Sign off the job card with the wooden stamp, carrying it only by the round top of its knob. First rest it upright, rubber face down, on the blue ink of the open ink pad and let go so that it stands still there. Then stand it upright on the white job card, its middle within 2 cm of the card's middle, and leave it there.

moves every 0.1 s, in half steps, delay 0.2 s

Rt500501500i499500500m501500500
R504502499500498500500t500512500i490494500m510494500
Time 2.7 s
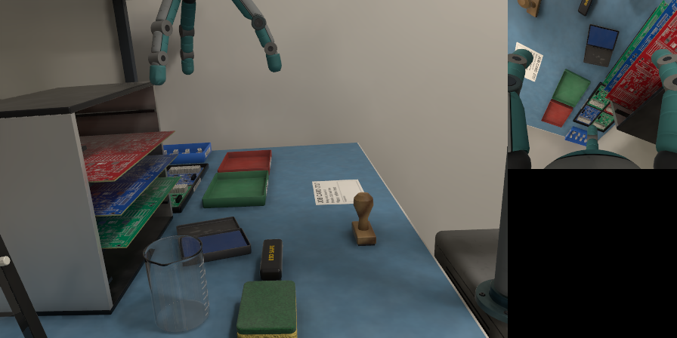C517 R481508423500600500400500508185t500394679i591553679m409553679e580453384

R510504497500494500500
R524508495500488500500t500510499i491495499m509495499
R537514493500482500500t500507499i491495499m509495499
R552520489500474500500t500506500i490494500m510494500
R566526485500468500500t500506500i490494500m510494500
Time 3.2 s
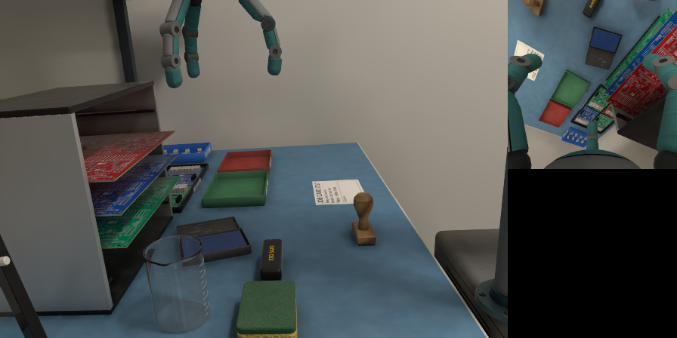C517 R485510422500600500400500501164t500408679i579546679m421546679e583452383

R576532485500466500500t500506500i489494500m511494500
R581534485500462500500t500507500i490494500m510494500
R582538483499458498500t500508500i490494500m510494500
R581540482500456497500t500509500i490494500m510494500
R580544483502456499500t500509500i490494500m510494500
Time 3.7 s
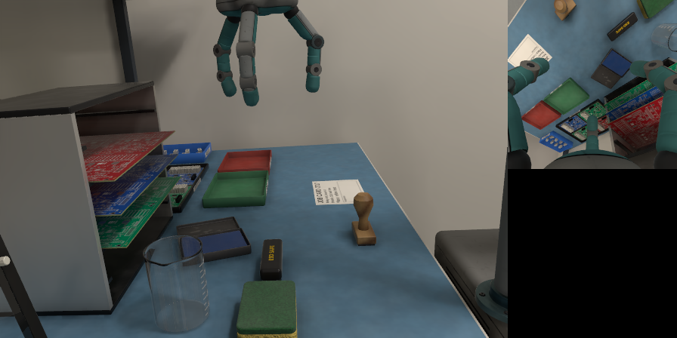C517 R505518418499600500405499468131t500419679i563536679m437536679e603445379

R576548485500456500500t500509500i490494500m510494500
R572554486499456498500t500509500i490494500m510494500
R569558486500458497500t500510500i490494500m510494500
R562562486502462499500t500512500i490494500m510494500
R552564489500464500500t500512500i489494500m511494500
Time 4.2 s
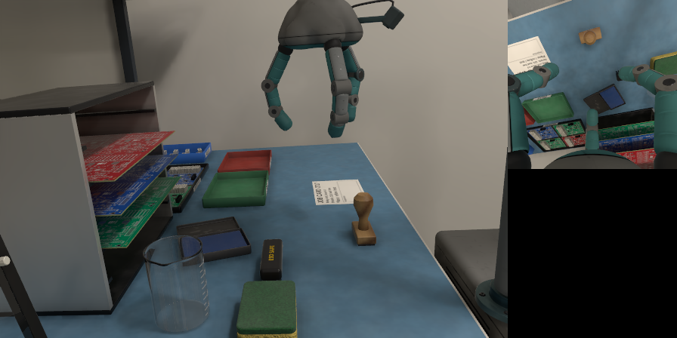C517 R526532414500600500427499431097t500434679i547527679m453527679e623444374

R540560493499468498500t500512500i491495500m509495500
R528550494499474498500t500512500i495498500m505497500
R519538496500482500500t500512500i497498500m503498500
R510522497500488500500t500502500i496498499m504498499
R506510498502494499500t500508497i487492495m513493495
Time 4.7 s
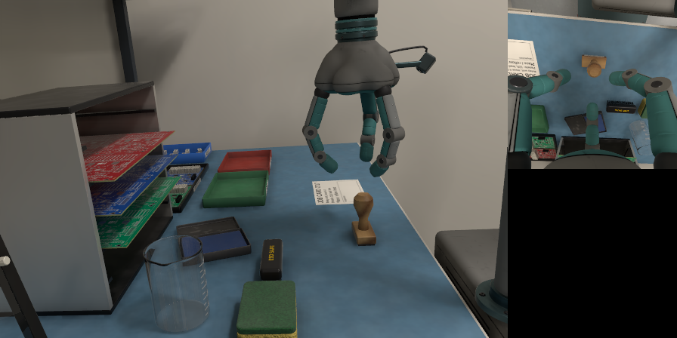C517 R538549411500600499451499413065t500454679i535520679m465520679e631445372

R503504500t500503499i497498499m503498499
R500500500500500500500t500510498i492495497m508495497
Rt500500502i507504503m493504503
Rt500497502i504502503m496502503
R500504500t500501501i503502502m497502502
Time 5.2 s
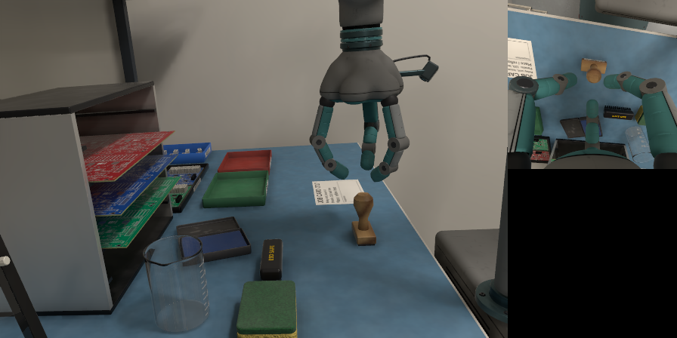C517 R539551411500600500455500411044t500464677i526515676m474515676e632445372

R502512499t500501500
R500524497t500504499i495497498m505497498
R499538496t500503500i499500500m501500500
R500542497t500503499i497498499m503498499
R502536499t500499501i501501501m499501501
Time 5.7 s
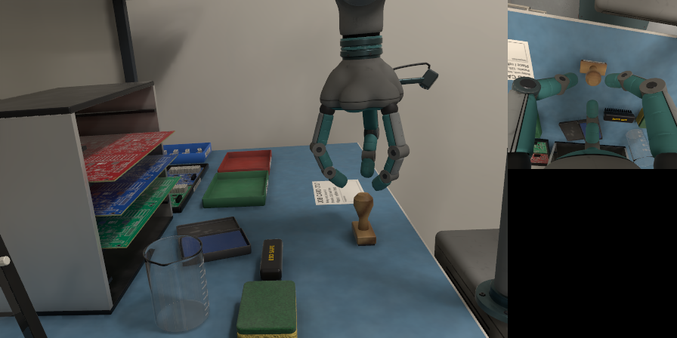C517 R539555411500600500455500411047t500464678i528516678m472516678e631445372

R500526500t500502499i497498499m503498499
R500518500t500504501i497498501m503498501
R500510500t500511501i491495501m509495501
Rt500510501i491495501m509495501
Rt500506500i499499500m501499500
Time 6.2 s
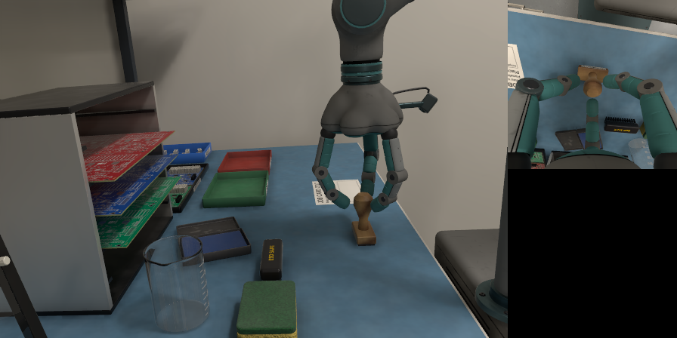C517 R539563410500600500455500411040t500469679i525515678m475515678e627445373

Rt500504498i494496497m506497497
Rt500507495i489493493m511494493
Rt500507496i488493494m512493494
hold
R500494500i490495495m510495495
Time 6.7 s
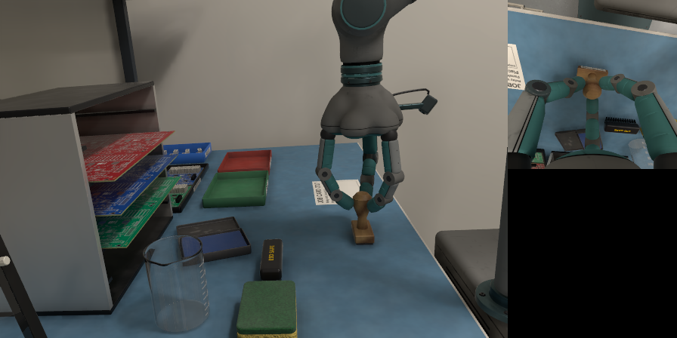C517 R539563410500600500455500411026t500476678i520511678m480511678e627445373

R500484500
R497468500500502500500
R492450499500508500500
R469446498500518500500
R439454498500526500500
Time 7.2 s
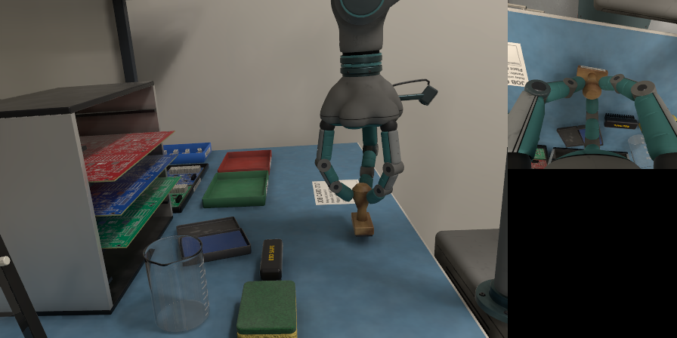C517 R539558410500600500453500411026t500476678i520511678m480511678e629445373

R416472498500536500500t500508496i488494494m512494494
R405488496500544500500t500509496
R400498497500550500500
R400500497498554501500
R402500496500556503500
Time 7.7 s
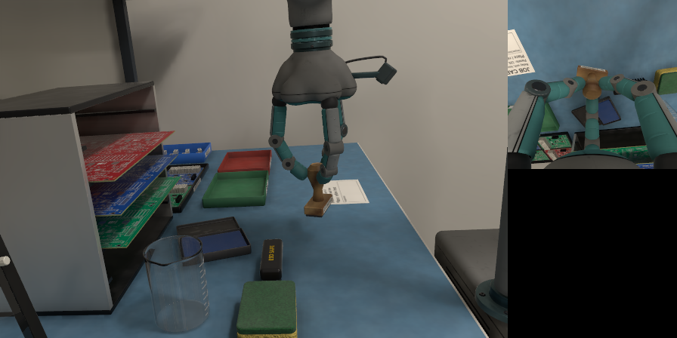C517 R518550410501600500427501431026t500477678i519511678m480511678e616444375

R402500496501558502500
R400500497500556503500
R403500497500552503500
R415506496500546503500
R430514497500540503500
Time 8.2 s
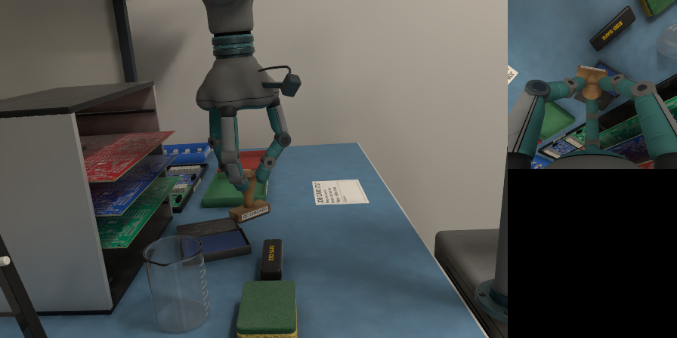C517 R491550409501600500402501479026t500477678i519511678m480511678e591449379

R454518499501530502500
R480518500501520502500
R496514501500510503500
hold
hold
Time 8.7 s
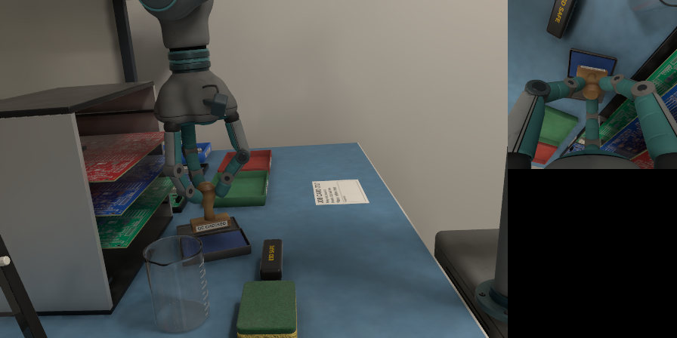C517 R477554408500600500400500509026t500477678i519511678m480511678e576456380

R502500499m513494493
R502506499
R503514500
R503520500
R500522500
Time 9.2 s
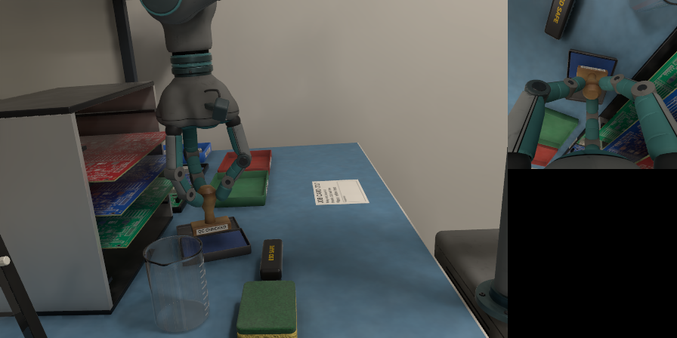C517 R477555408500600500400500509026t500477678i519511678m480511678e577455380

R500516500
R500510500
R500504500
hold
hold
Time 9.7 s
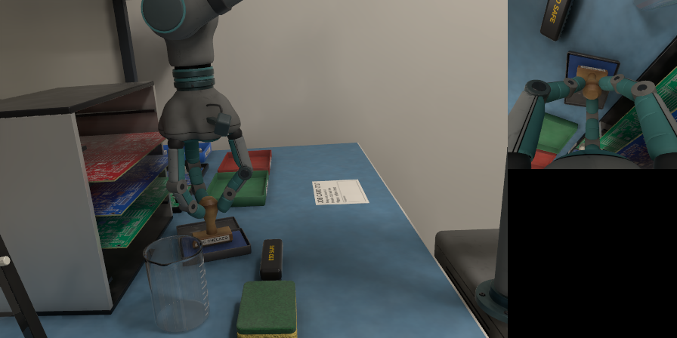C517 R477560408500600500400500509026t500477678i520511678m480511678e576456380

Rt500506497i490495495m510496495
Rt500502499i497498498m503499498
Rt500499500i501501500m499500500
Rt500497500i503502500m497501500
Rt500495500i504502500m496502500
Rt500483500i515509500m485509500
Rt500485500
Rt500491500
hold
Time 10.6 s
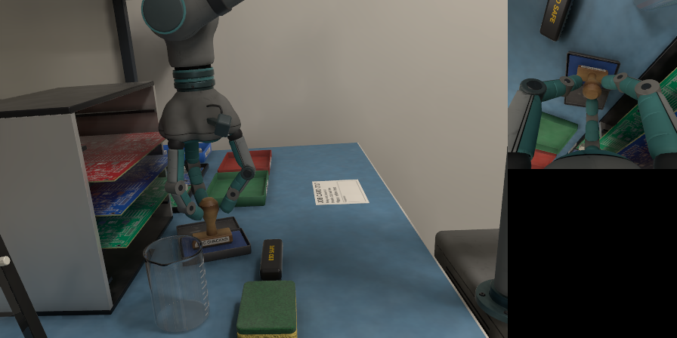C517 R477560408500600500400500509042t500468678i526515678m474515678e576456380

hold
hold
hold
R500498500
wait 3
Rt500511500i490494500m510495500
hold
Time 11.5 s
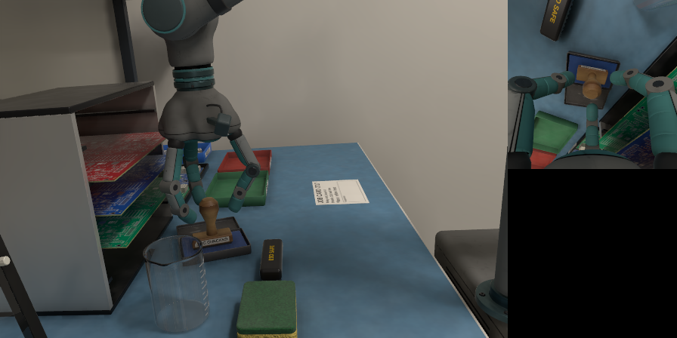C517 R477560408500600500400500509064t500459678i536521679m464521679e576456380

Rt500511500i490494500m510494500
Rt500511500i490494500m510494500
Rt500511500i490494500m510494500
Rt500501500i497498499m503499499
Rt500503498i494496497m506497497
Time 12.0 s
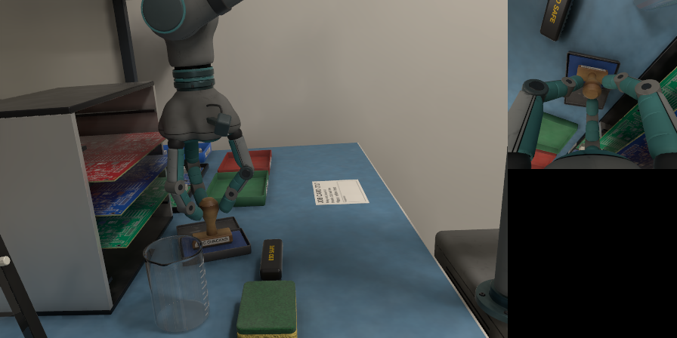C517 R477560408500600500400500509032t500475679i523513679m477513679e576456380

Rt500505497i493496496m507496496
Rm506496497
hold
hold
R500488500
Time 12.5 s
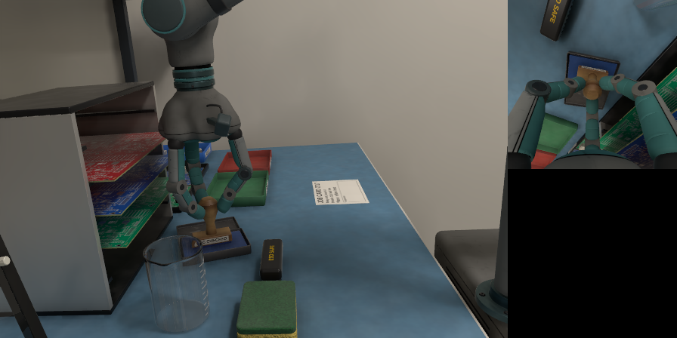C517 R477560408500600500400500509027t500477678i520511679m480511678e576456380

R504476502
R518466517
R536464535
R557476553
R572490566
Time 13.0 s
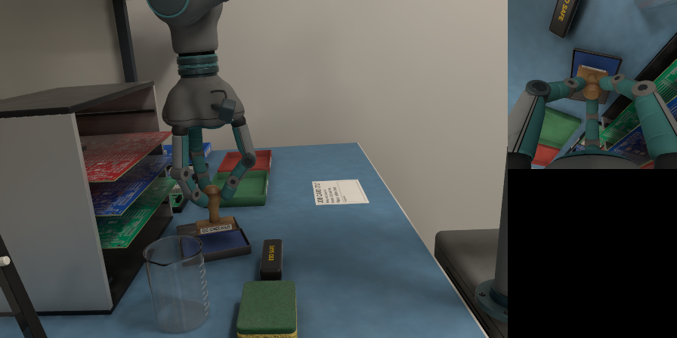C517 R480554411499600500400499509027t500477678i520512678m479511678e578455380

R578498571
R577498573
R578498574
R578498574
R577500573
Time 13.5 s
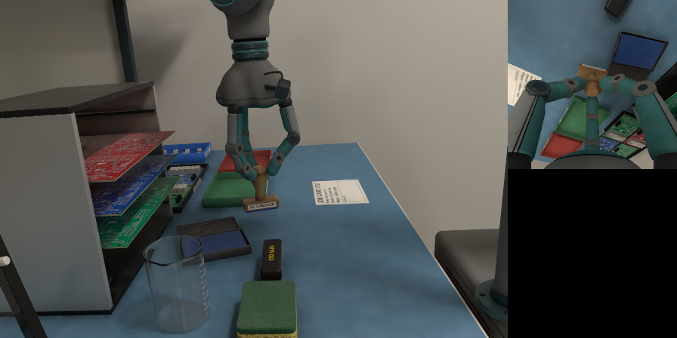C517 R500552430499600500400499509027t500477678i520512678m479511678e591450383

R578500571
R579498573
R577498573
R577500573
R574502572
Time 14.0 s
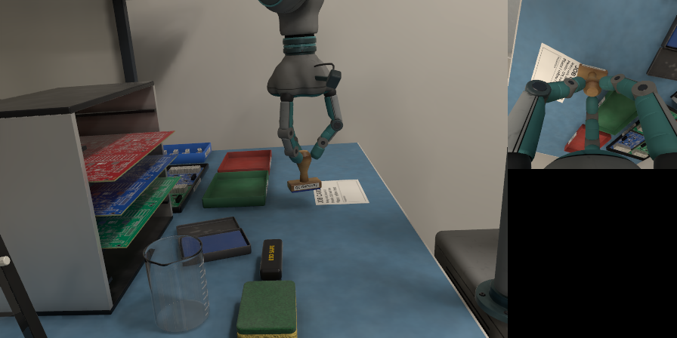C517 R522552450499600500400499509027t500477678i520512678m479511678e601447385

R564512562
R550520547
R529522526
R509520508i495496497
R501512502
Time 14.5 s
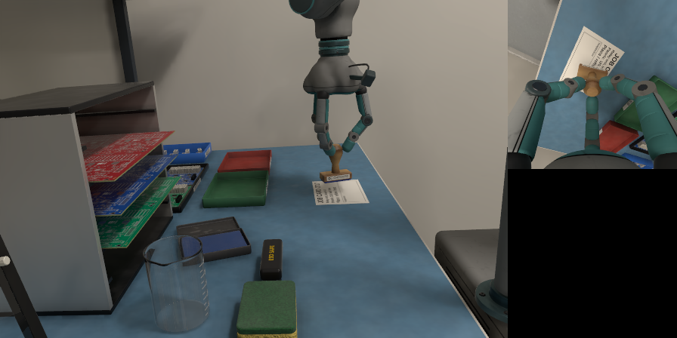C517 R540555466499600500400499509027t500477678i520512678m479511678e604447389

R500504500
hold
hold
R500506500
R500514500
R500520500
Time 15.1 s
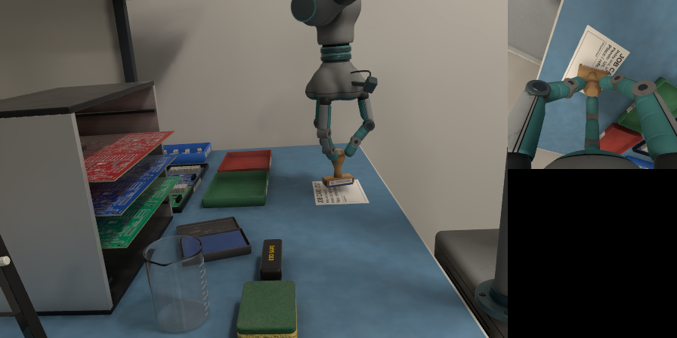C517 R540557467500600500400500509027t500477678i520511678m480511678e603448389

R500520500
R500516500
R500510500
R500510500
Rm504497498
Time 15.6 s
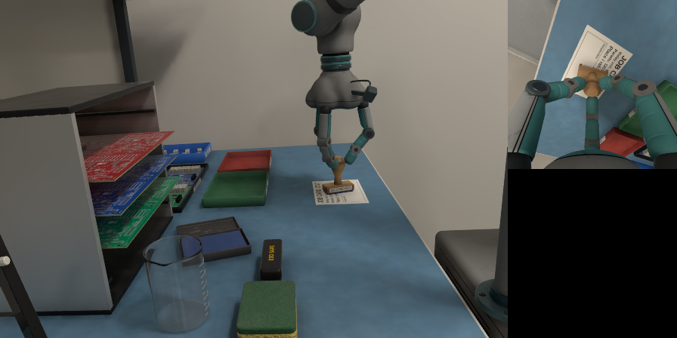C517 R540562467500600500400500509027t500477678i520511678m480511678e602448391

hold
hold
hold
Ri495497498m503497499
Rt500502499i498499499m501499499
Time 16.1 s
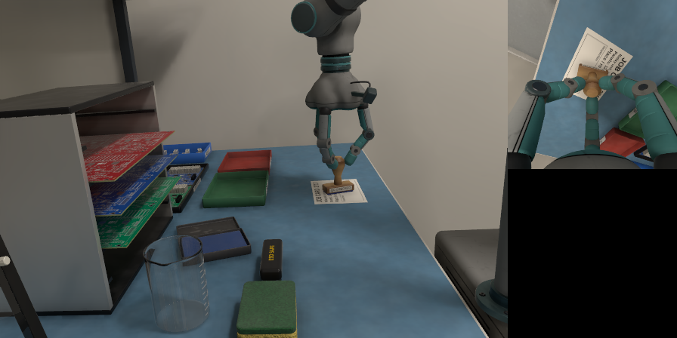C517 R540562467500600500400500509026t500477678i521511678m480511678e602448391

Rt500499500i501500500m500501500
Rt500497500i502501500m498501500
Rt500495500i504502500m496502500
Rt500488500i510506500m489506500
Rm491506501
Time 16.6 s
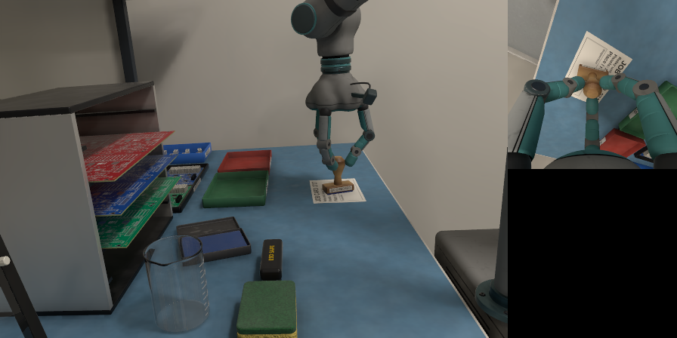C517 R540563467500600500400500509030t500475678i522511678m479512678e602448391

hold
Rt500497501i503503501m497502501
R500492500t500487501i512508501m488507501
R500484500t500477500i520512500m479512500
R500468500i517510500
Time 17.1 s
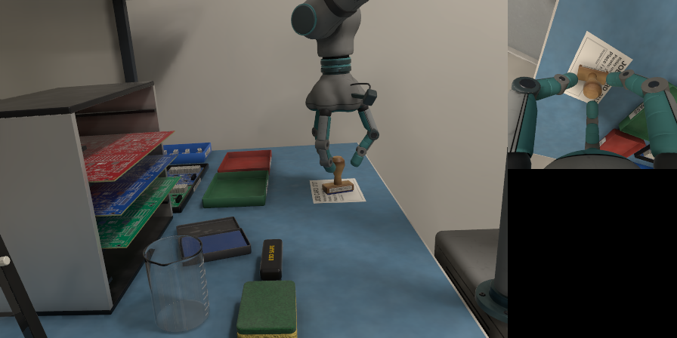C517 R540563467500600500400500509053t500463678i532517678m469518679e602448391

R500450500
R500432500t500497500
R500422500
R500422500
R500432500
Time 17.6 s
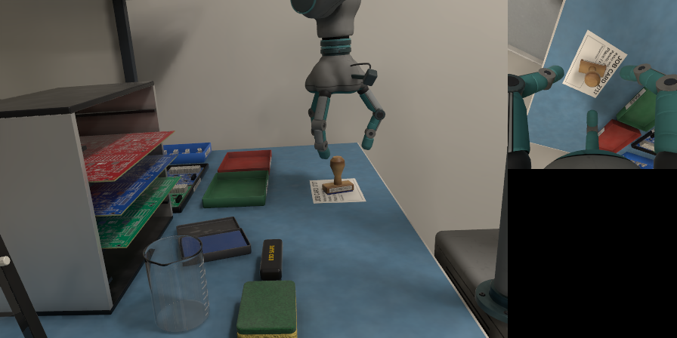C517 R540552467499600500400499509099t500440679i551529679m448530679e605447388

R500452500499500498500
R500472500
R500486500
hold
hold
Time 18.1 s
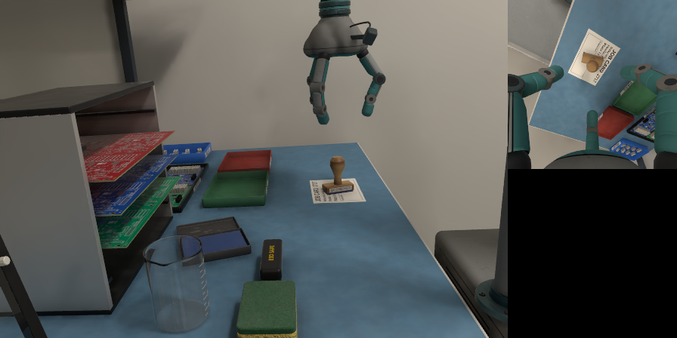C517 R540536467500600500400500509100t500440679i551529679m448530679e607446386

hold
hold
hold
hold
hold
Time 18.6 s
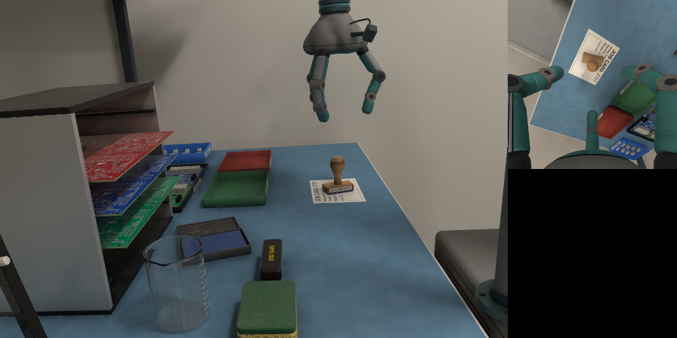C517 R540535467500600500400500509100t500440679i551529679m448530679e607446386

hold
hold
hold
hold
hold
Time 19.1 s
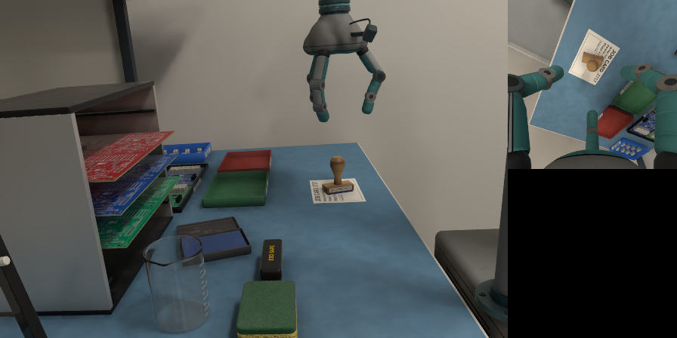C517 R540535467500600500400500509100t500440679i551529679m448530679e607446386

done
